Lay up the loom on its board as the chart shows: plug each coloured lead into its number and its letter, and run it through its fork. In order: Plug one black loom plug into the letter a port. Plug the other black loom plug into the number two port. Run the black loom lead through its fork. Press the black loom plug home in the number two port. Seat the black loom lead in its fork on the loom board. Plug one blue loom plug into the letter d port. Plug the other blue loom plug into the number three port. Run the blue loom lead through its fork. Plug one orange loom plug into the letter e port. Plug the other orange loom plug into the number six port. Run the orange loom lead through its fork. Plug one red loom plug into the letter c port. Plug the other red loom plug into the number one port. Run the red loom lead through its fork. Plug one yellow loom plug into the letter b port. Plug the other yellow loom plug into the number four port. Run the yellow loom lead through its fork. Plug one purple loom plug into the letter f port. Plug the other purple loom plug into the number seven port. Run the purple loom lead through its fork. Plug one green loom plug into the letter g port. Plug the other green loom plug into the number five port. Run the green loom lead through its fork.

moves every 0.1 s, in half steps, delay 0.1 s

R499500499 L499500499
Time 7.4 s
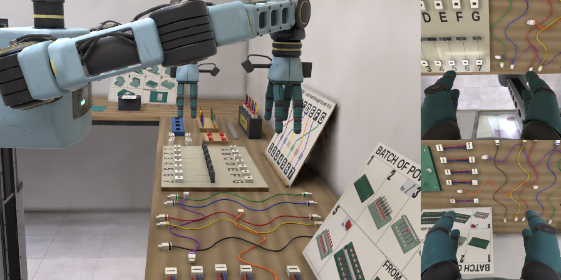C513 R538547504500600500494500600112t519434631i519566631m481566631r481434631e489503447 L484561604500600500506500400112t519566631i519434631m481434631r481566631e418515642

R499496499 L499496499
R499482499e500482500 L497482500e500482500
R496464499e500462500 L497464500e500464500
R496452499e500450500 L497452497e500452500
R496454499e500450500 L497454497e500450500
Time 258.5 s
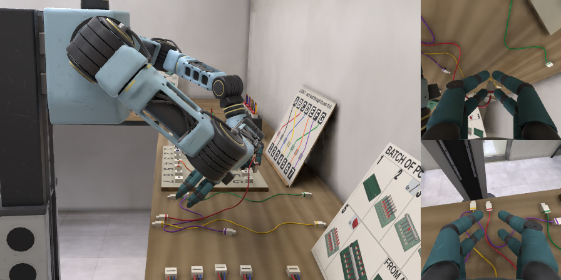C513 R487608551433574504506500600023t519480632i519520631m481520631r481480631e503557475 L529592578530590468573500569003t519510631i519490631m481487632r481513632e459525647

R436532500504498545500 Lr500471484
R438540499504498542500 Lm500530483r500470484
R448542497502500532500 Lm500531483
R466538498500500520500 Lr500469483
R482530499 Lm500531482
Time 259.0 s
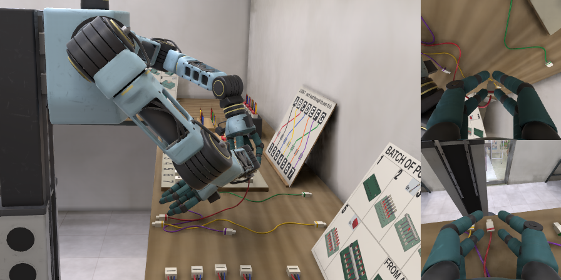C513 R475614551415552504504500600023t519480632i519520631m481520631r481480631e496563480 L529592578530590468573500569003t519510631i519490631m481487632r481513632e459525647

R493520499 Lm500532482r500469482
Lm500532481r500468482
hold
Lm500533481r500467481
Lm500533480
Rt500506500i500494500m500494500r500505500 Lr500466480
Lm500534480
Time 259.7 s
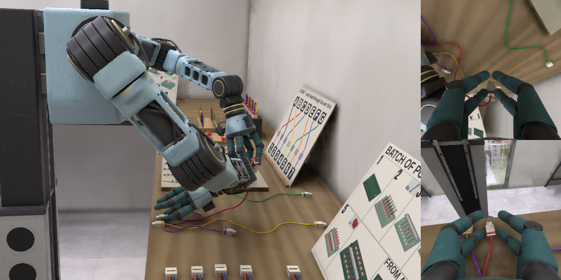C513 R473618551413549504504500600023t519480632i519520631m481520631r481480631e494565482 L529592578530590468573500569003t519510631i519490631m481487632r481513632e459525647

Rt500506500i500494500r500505500 Lm500534479
Rt500506500i500494500m500493500r500505500 Lm500535479r500465479
Rt500506500i500494500r500505500
Rt500506500i500494500m500498500r500501500 Lm500535478r500465478
Rt500506500i500494500m500498499 Lm500536478r500464478
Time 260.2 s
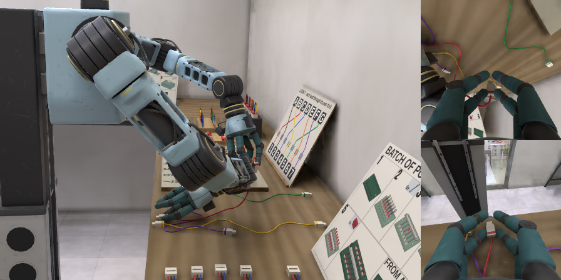C513 R473617551413549504505500600005t519490632i519511631m481516632r481486632e494565482 L529592578530590468573500569003t519510631i519490631m481487632r481513632e459525647

Rt500503498i500496498m500492497r500506498 Lm500536477
Rt500509494i500485492m500480491r500519492 Lr500463477
Rt500511493i500482489m500476489r500522490 Lm500537477
Rt500505498i500492496m500487495r500512495 Lm500537476r500463476
Rt500501500i500498499m500493498r500506498
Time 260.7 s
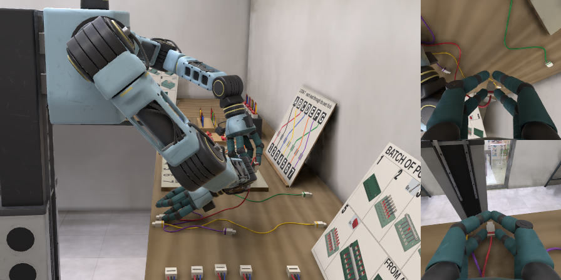C513 R473617551413549504505500600000t519495630i519506630m481514631r481487631e494565482 L529592578530590468573500569003t519510631i519490631m481487632r481513632e459525647

Rt499500500i500499499
hold
R499500499501500499500
R497488497504500493500t500499500i500499499m500493498r500506498 Lm500537475
R496470496510498487500t500497500i500502500m500495499r500505499e516492466 Lr500463475
R497444494518496476500t500496501i500503501m500496499r500504499 L500500500500498500500
R500426492525496465500i500503501 L503500500500494500500
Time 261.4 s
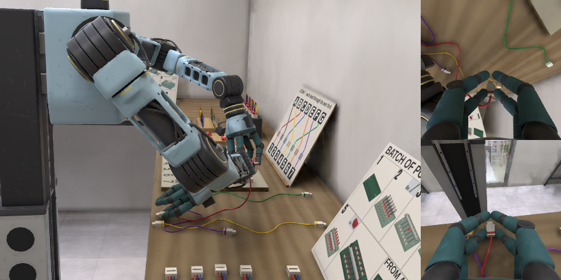C513 R473614550416554505504496600000t518491630i519508630m481514632r481486632e495564479 L529592579530590468573500569003t519510631i519490631m481487632r481513632e459525647

R517424483529494458500t500499501m500495499r500506499 L511496505502482504500
R538436472530492454500m500494498 L523494511504468507500e524490490
R560452463530490451500m500493498r500507498 L536490518504454510500e531492485
R575462459529488450500m500492498r500508498 L543488522506446511500
R584468456526486450500m500491497r500509497 L547486523504440510500
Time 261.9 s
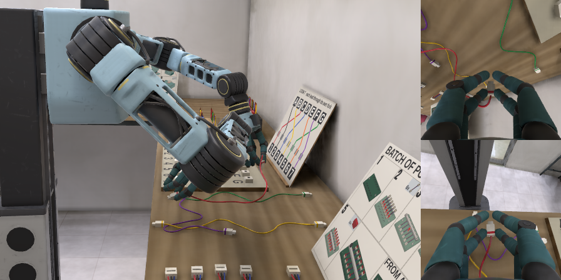C513 R481601546438577516493475597004t518490632i519510631m481514632r481486633e502558463 L534591581531592476556502583003t519510631i519490631m481487632r481513632e462524646

R585472454524484449500m500491497 L547486523506438508500
R585472454520484447500m500490497r500510496 L547486523504438507500
R584472456519482446500m500489497r500511496 L549484524504438504500
R584474456516482446500m500489496r500512495 L549486524504438501500
R584474456514482444500m500488496 L547486526506438500500
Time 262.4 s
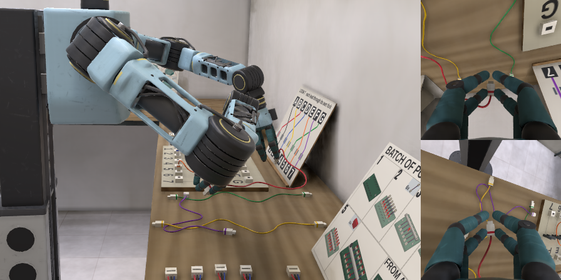C513 R501594536470592525470465589004t518490632i519510631m481514633r481486633e505550448 L545587587532594494513502599003t519510631i519490631m481487632r481513632e470524641

R585472457511482445500m500487495r500513494 L546486524506436497500
R584472456509482445500r500513494 L547486523506436494500e536494468
R582474457504482443500m500486494r500514494 L547486523505438491500e539490465
R582474457503482442500m500485494r500515494 L549486524505438491500e536496462
R582476457500482442500 L547486526505440489500e533500462
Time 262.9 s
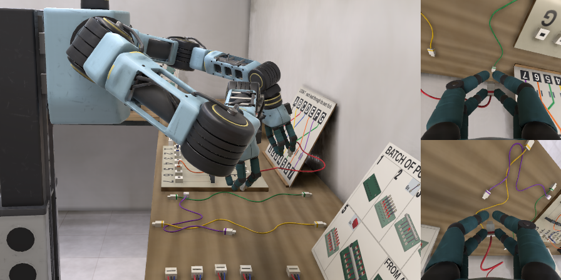C513 R521588527506595531445477580004t518490632i519510631m481514632r481486632e503542436 L556584593533594514465498594003t519510631i519490631m481487632r481513632e478524634

R578476459500484445500m500484493r500516493 L546486524504442487500e530502463
R566482466499488455500 L536490520504452487500e528496468
R546486475499490466500m500483492r500517493 L526494514504466490500e522496474
R527492487r500518493 L513496507503480494500e512498484
R510498493498498490500m500482492
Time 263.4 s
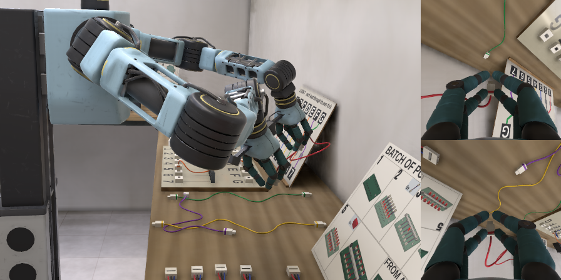C513 R536584519534588533432498574004t518490632i519510631m481513632r481486632e499537427 L565582598532591528434500575003t519510631i519490631m481487632r481513632e485523627

R501500499m500482492r500519492 L499500501
R497502500m500481491r500520491
hold
Rm500480491r500521491
Rr500522490
Rm500480490
R499500501m500479490r500523489
hold
Rm500478489r500524488
